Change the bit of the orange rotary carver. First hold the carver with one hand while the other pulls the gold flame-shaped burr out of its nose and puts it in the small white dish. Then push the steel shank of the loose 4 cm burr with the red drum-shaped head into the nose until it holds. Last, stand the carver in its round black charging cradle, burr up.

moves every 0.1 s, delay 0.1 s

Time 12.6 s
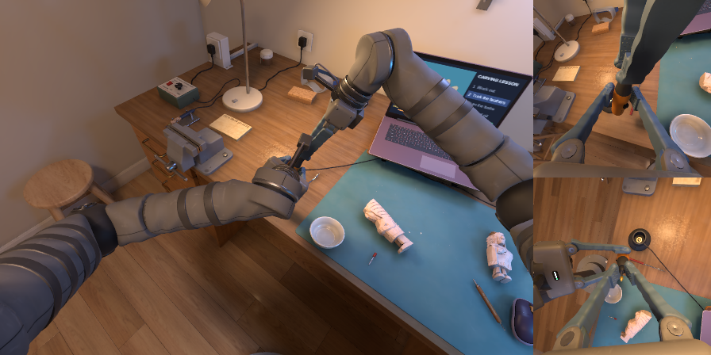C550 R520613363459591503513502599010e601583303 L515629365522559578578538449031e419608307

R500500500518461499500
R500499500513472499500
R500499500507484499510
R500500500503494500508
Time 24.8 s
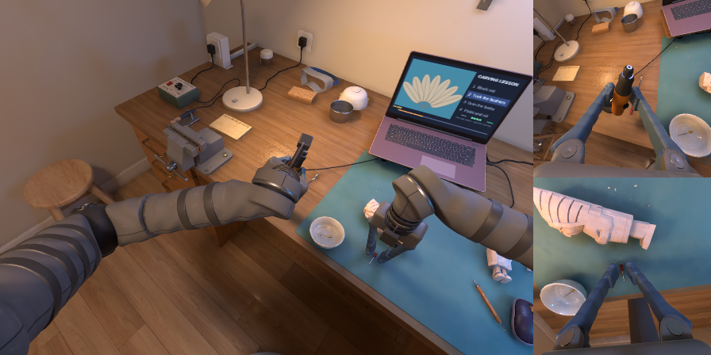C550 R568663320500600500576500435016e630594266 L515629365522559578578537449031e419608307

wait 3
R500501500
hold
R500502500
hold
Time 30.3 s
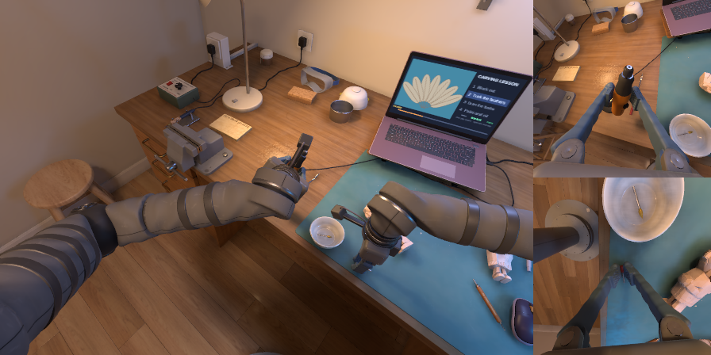C550 R555664313500600500541500591007e629583277 L515629365522559578578537449031e419608307

R498501492500482500500
R498501492500480500500
R498501491500479500500
R499501492500478500500
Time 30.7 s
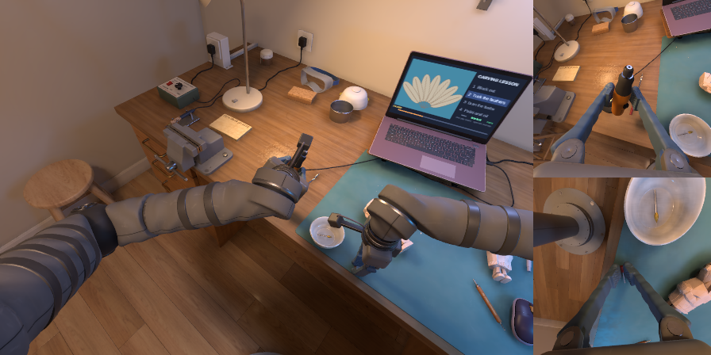C550 R555664311500600500521500598006e629581278 L515629365522559578578537449031e419608307

R499501492499478500500
R500501493499478500500
R501501493500478500500
R501501494500478500500
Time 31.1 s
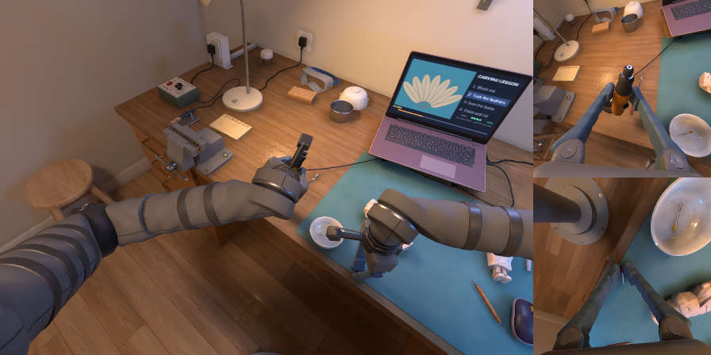C550 R554664308500600500493500600007e630579278 L515629365522559578578537449031e419608307

R501501495500478500500
R501501496500481500500
R501501496499484500500
hold
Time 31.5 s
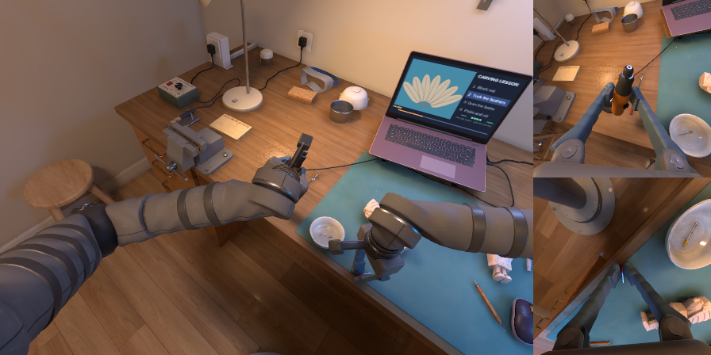C549 R558665312500600501473499596007e634578283 L519629370522559578578537449031e423609312

R501501500500495500500
R500501501
hold
hold
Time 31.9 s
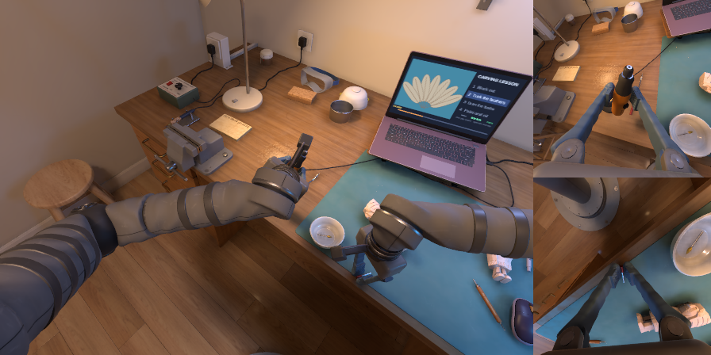C550 R555664307500600500466500594006e630577279 L515629365522559578578537449031e419608307

hold
hold
R501501499500496500500
R501501498500492500500
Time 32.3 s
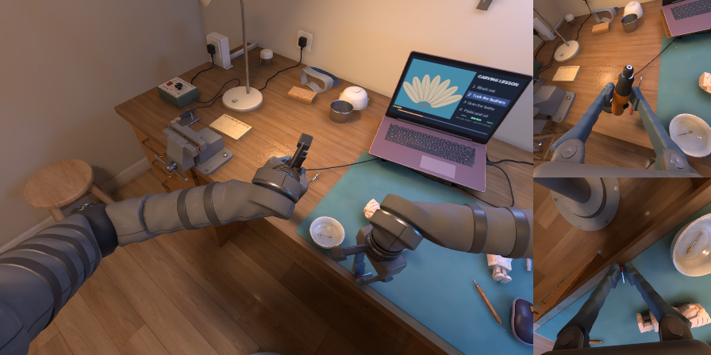C550 R555664307500600500464500593006e630577279 L515629365522559578578537449031e419608307

R502501496500486500500
R503501494500482500500
R504501494500480500500
R504501494500479500500
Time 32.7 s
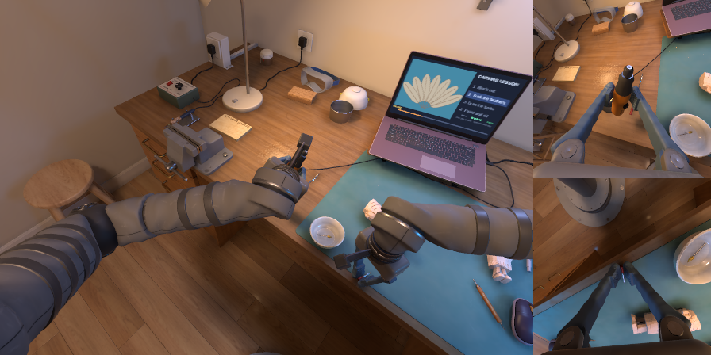C550 R555664305500600501449499586007e631575278 L515629365522559578578537449031e419608307

R504501495499478500500
R503501497500479500500
R503501498500481500500
R502501499500485500500
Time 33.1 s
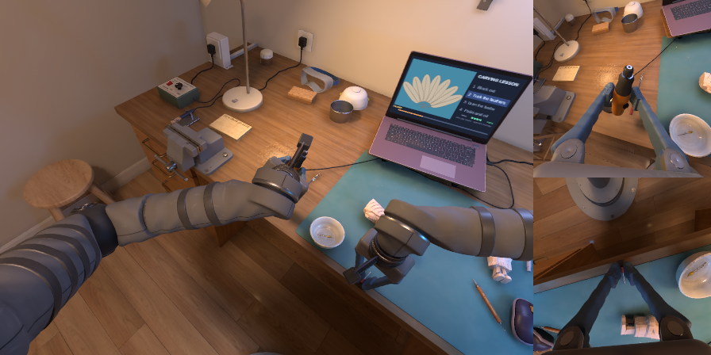C550 R556664304500600500430500571006e632573278 L515629365522559578578537449031e419608307

R501501500500490500500
hold
hold
hold
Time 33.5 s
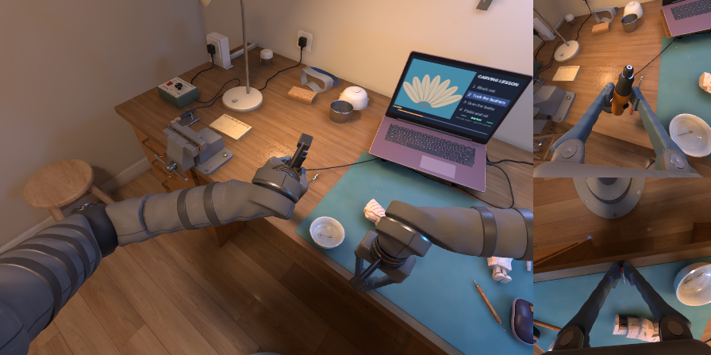C550 R556664304500600500424500564006e632573279 L515629365522559578578537449031e419608307

hold
R501499501
R501498501500501500508
hold
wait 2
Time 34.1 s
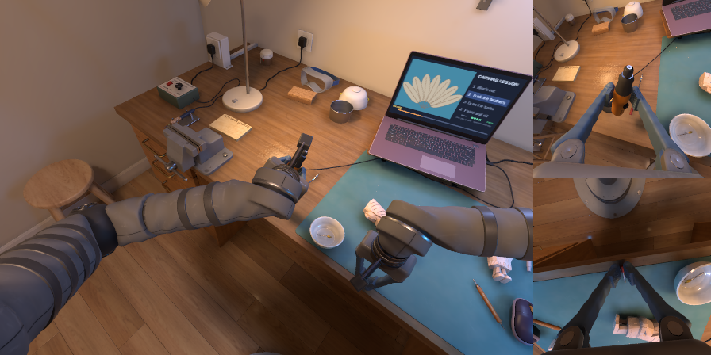C549 R560664308500600500424500565013e636573283 L519629370522559578578537449031e423609312

hold
hold
R499499500
R497499497500499500500
R495499494
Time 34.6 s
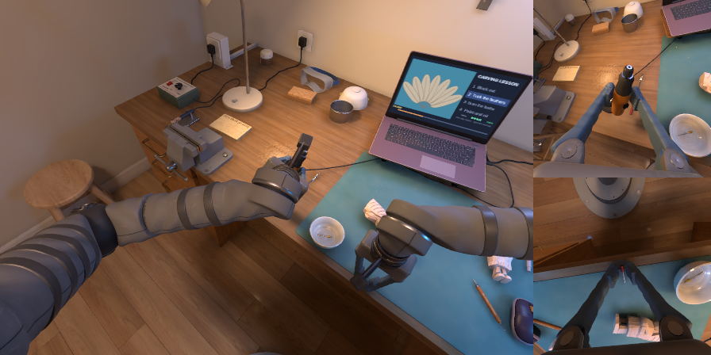C550 R556664304500600500424500565014e632572279 L515629365522559578578537449031e419608307

R493500492
R493500491
R495500494
hold
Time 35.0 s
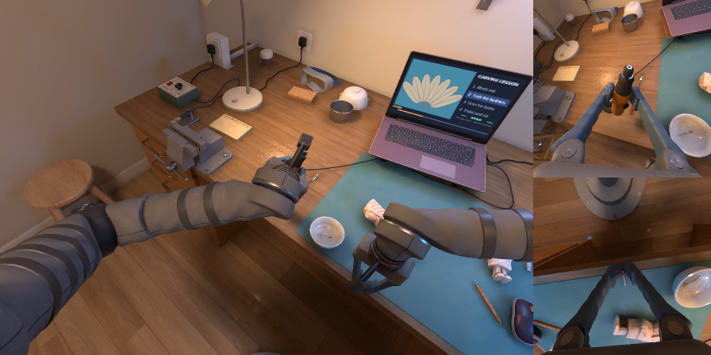C550 R554663301500600500423500564014e631573279 L515629365522559578578537449031e419608307

R499500499
hold
hold
R500502500
R499504500
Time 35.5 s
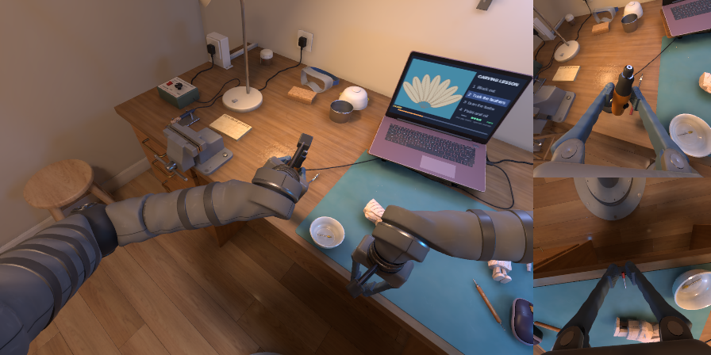C550 R554664301500600500424500564014e631573280 L515629365522559578578537449031e419608307

R499505500
R499505500
R500504500
hold
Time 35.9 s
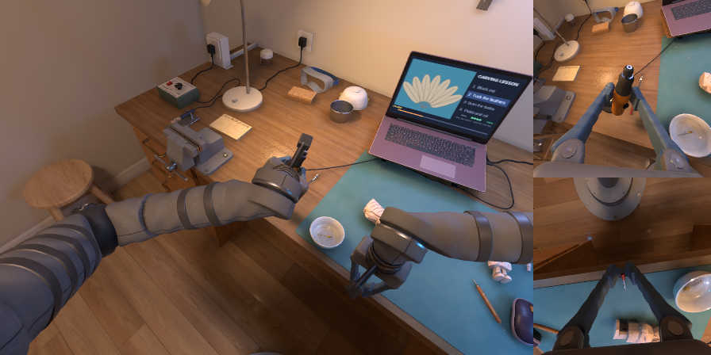C550 R554665301500600500424500564014e631574280 L515629365522559578578537449031e419608307

R500503500500500500495
hold
R500503500500500500495
R500503500500500500504
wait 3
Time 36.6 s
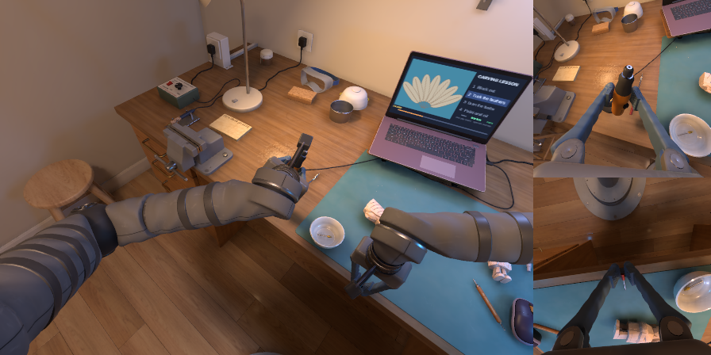C550 R554665301500600500424500564009e630574280 L515629365522559578578537449031e419608307

hold
hold
hold
hold
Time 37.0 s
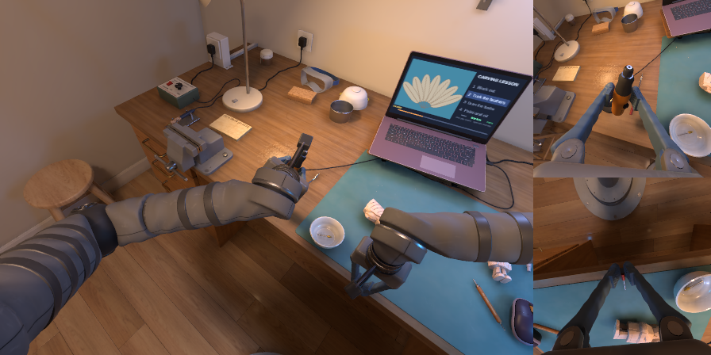C550 R554665301500600500424500565007e630574280 L515629365522559578578537449031e419608307

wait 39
R500502500500500500495
hold
hold
hold
hold
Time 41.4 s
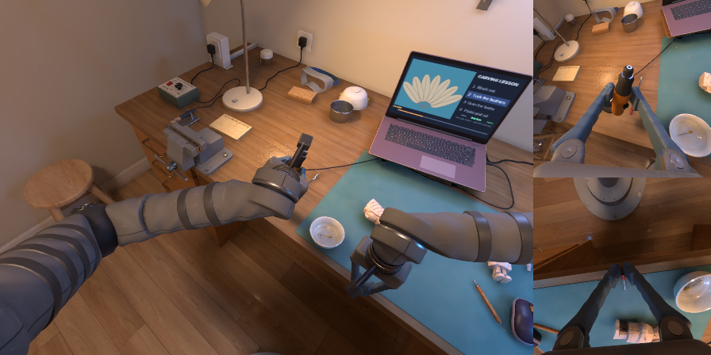C550 R554665301500600500424500565006e630574280 L515629365522559578578537449031e419608307

R500501500500500500494
hold
hold
hold
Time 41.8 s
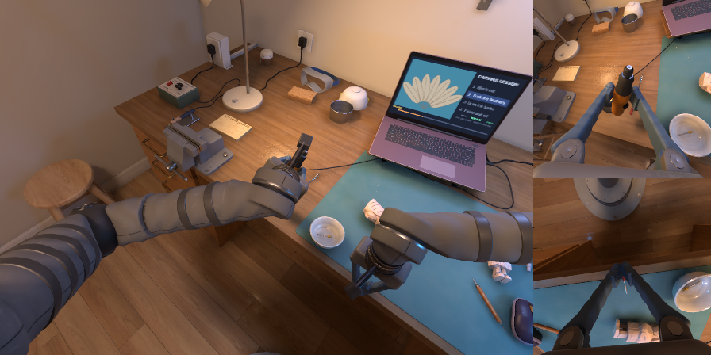C550 R553664301500600500424500564000e630574280 L515629365522559578578537449031e419608307

hold
R501504501500501500510
R501504501500501500508
hold
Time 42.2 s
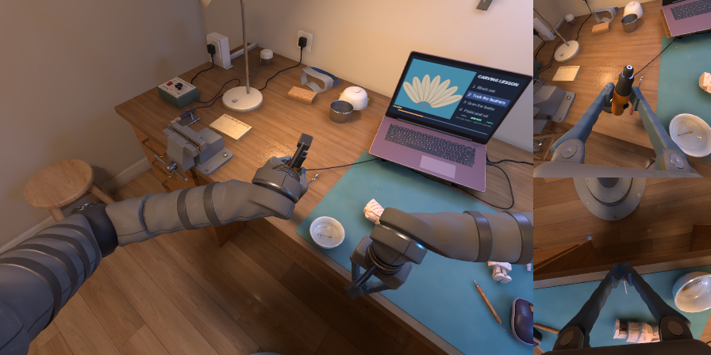C550 R553664301500600500424500565000e630574280 L515629365522559578578537449031e419608307

hold
hold
hold
hold
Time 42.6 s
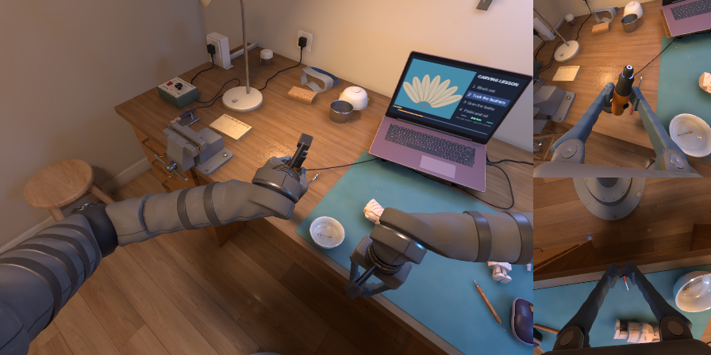C550 R554665301500600500424500565015e630574280 L515629365522559578578537449031e419608307

hold
hold
hold
R501500500
R501497501500499500500
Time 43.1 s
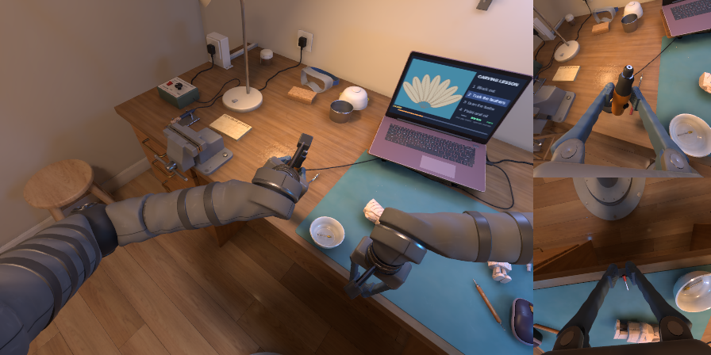C550 R554665301500600500424500565014e630574280 L515629365522559578578537449031e419608307

R502496504500498500500
R504494507500496500500
R506496510500494500500
R507499511500493500500
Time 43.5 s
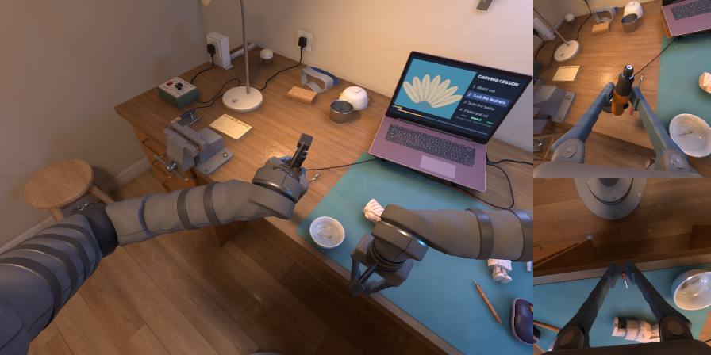C550 R555663303500600500421500561014e631572280 L515629365522559578578537449031e419608307

R506502509
R503504505500497500500
R502504502
hold
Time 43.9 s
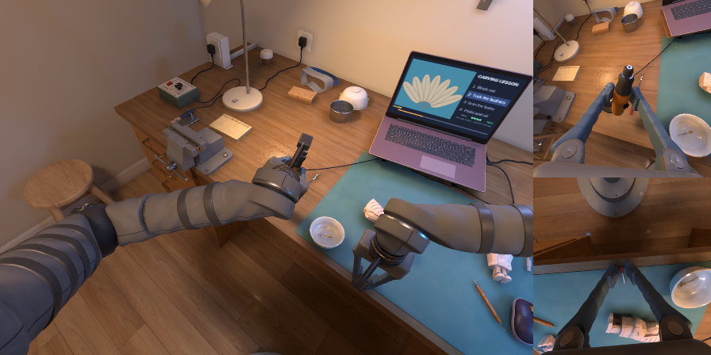C550 R556664305500600500419500558014e631572280 L515629365522559578578537449031e419608307

hold
R500502500500500500495
hold
R500502500500500500495
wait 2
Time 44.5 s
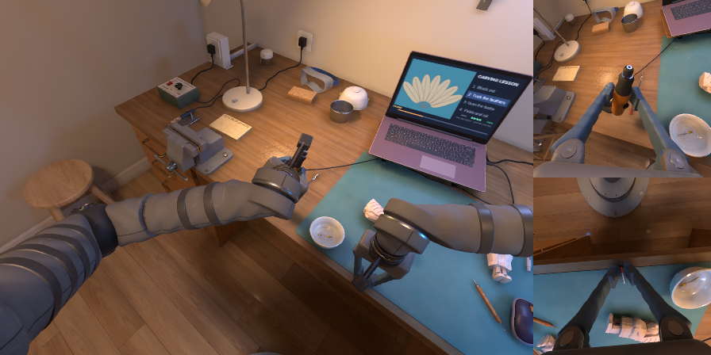C550 R556664305500600500419500558008e631572280 L515629365522559578578537449031e419608307

hold
R500501500500502500500
R500501500500507500500
R500501500500512500500
R499501500500516500500
R499501501500519500500
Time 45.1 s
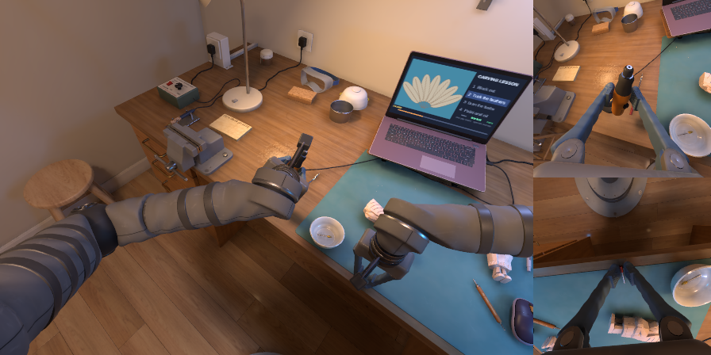C550 R556664305500600500424500565008e631573279 L515629365522559578578537449031e419608307

R499501501500521500500
R500501501500521500500
R500501501500521500500
R500501501500520500500
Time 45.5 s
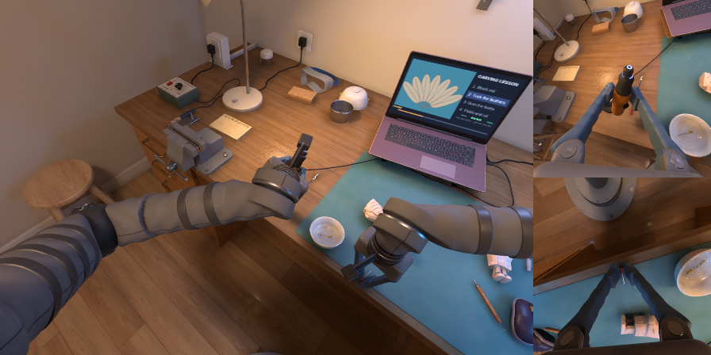C550 R556664305500600500442500582008e631575279 L515629365522559578578537449031e419608307

R500501501500518500500
R500501501500514500500
hold
hold
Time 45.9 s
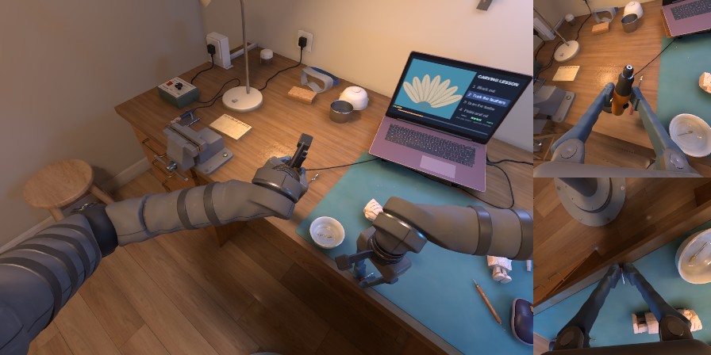C550 R556664305500600500456500590008e631576278 L515629365522559578578537449031e419608307

hold
hold
R502501497500496500500
R504501494500491500500
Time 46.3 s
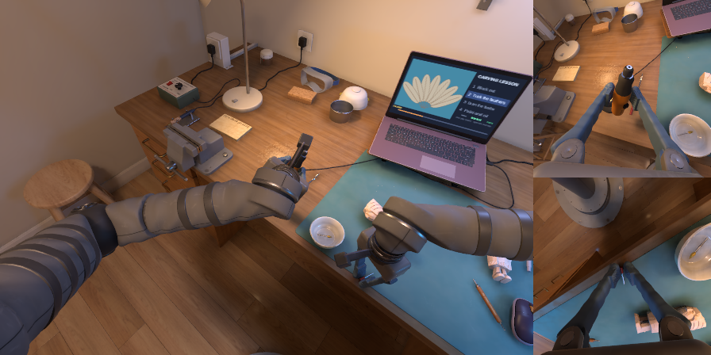C550 R556664305500600500458500591008e631576278 L515629365522559578578537449031e419608307

R506501491500485500500
R507501489500480500500
R507501490500478500500
R506501491500477500500
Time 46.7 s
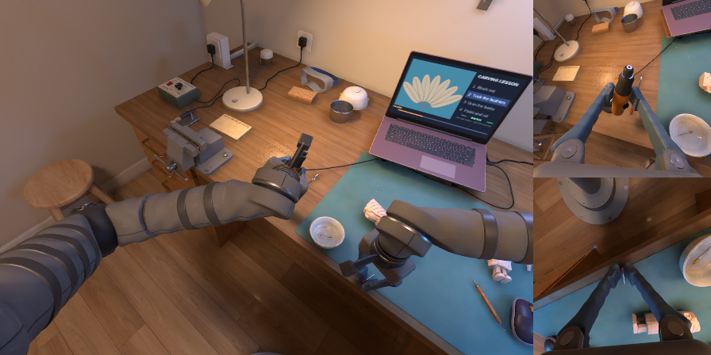C550 R557664303500600500443499582008e633574276 L515629365522559578578537449031e419608307

R505501493499479500500
R503501496499483500500
R502501498499489499500
hold
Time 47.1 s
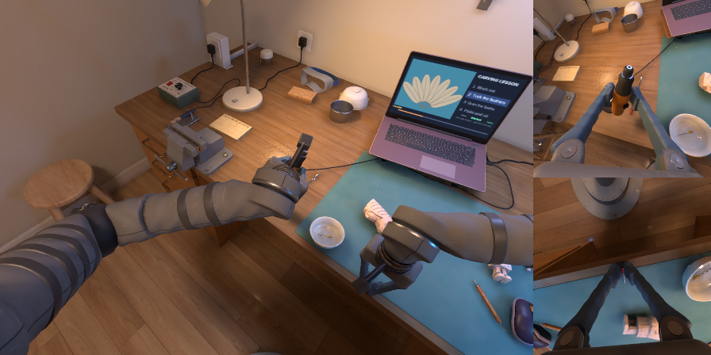C550 R559664301500600500425500566008e634572276 L515629365522559578578537449031e419608307

R501501499500498500500
hold
hold
hold
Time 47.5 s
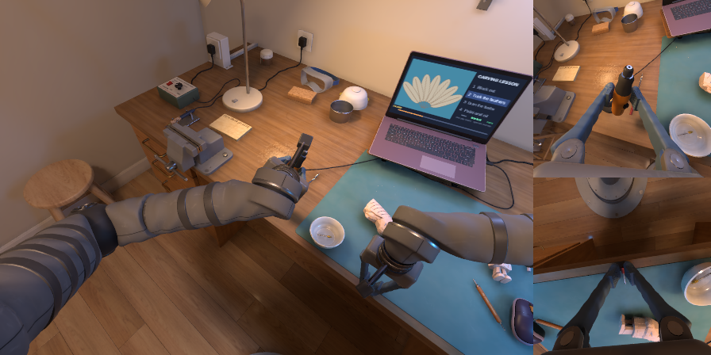C550 R559664301500600500424500565008e634572275 L515629365522559578578537449031e419608307

R500501500500505500500
R500501500500509500500
R499501501500515500500
R499501501500518500500
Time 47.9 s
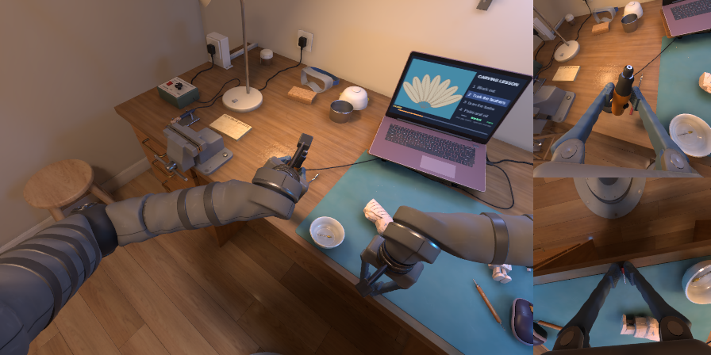C550 R559664301500600500428500569008e634573275 L515629365522559578578537449031e419608307

R499501501500520500500
R498501500500520500500
R498501501500519500500
R499501500500516500500
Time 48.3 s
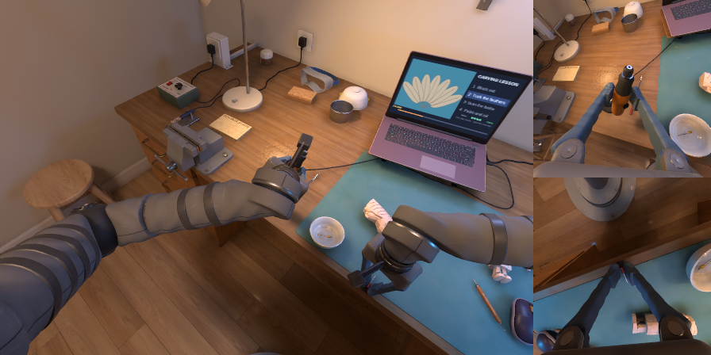C550 R559664301500600500444500583008e634574275 L515629365522559578578537449031e419608307

R500501499500507500500
R502501498500498500500
R503501496500489500500
R504501494500483500500
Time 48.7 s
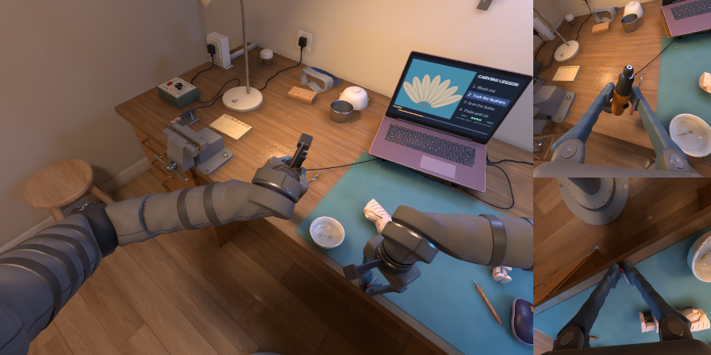C550 R559664301500600500450500587008e634575274 L515629365522559578578537449031e419608307

R504501494500479500500
R504501494499478500500
R503502495499481500500
R503502496499484500500
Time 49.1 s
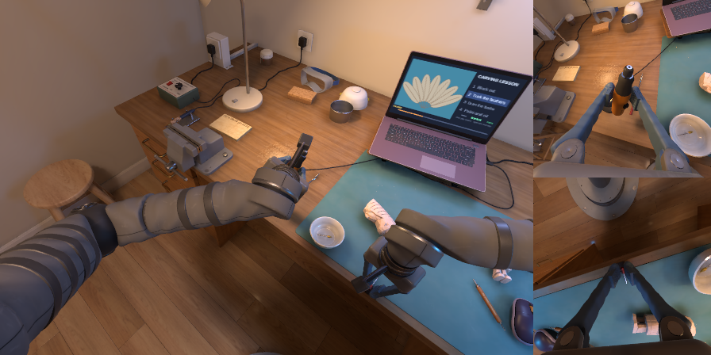C550 R560664299500600501432500573008e635573274 L515629365522559578578537449031e419608307

hold
hold
R500501499500498500500
hold
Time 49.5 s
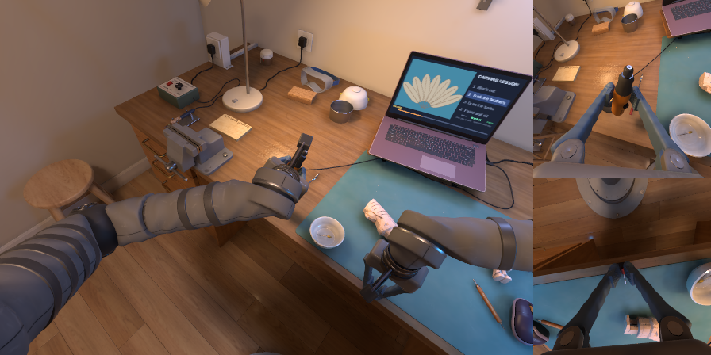C550 R560664299500600500424500565008e635572273 L515629365522559578578537449031e419608307

hold
hold
R500500500
R500498500500500500506
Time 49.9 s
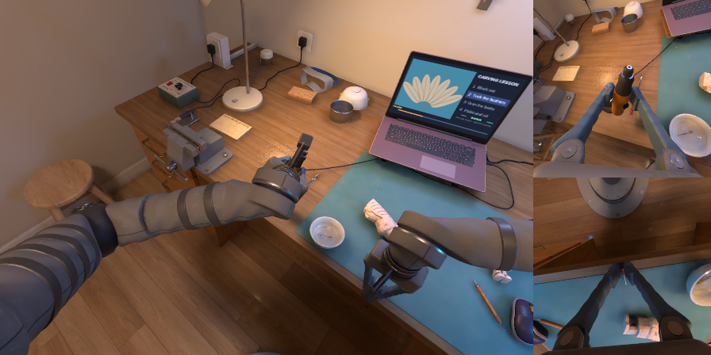C550 R560664299500600500424500565008e635572273 L515629365522559578578537449031e419608307

hold
hold
hold
hold
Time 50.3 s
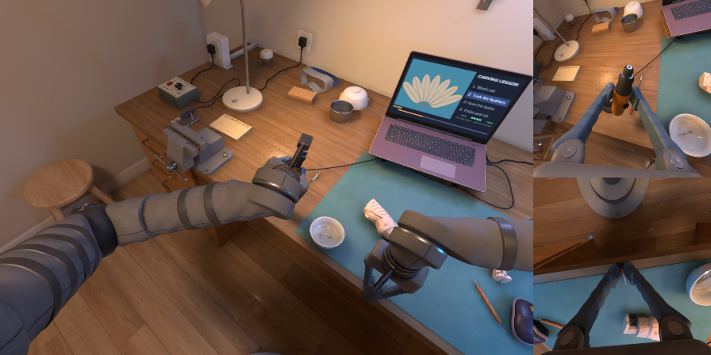C550 R560664299500600500424500565014e635572273 L515629365522559578578537449031e419608307

hold
R499500499
R497500497
R494501495500499500500
R494503495
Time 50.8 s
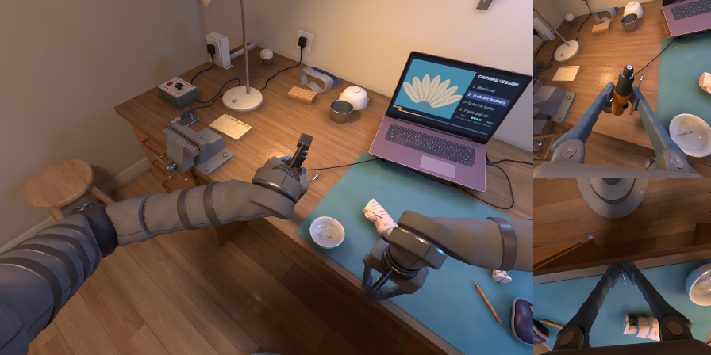C550 R559664298500600500424500565014e635572274 L515629365522559578578537449031e419608307

R496506497
hold
hold
hold
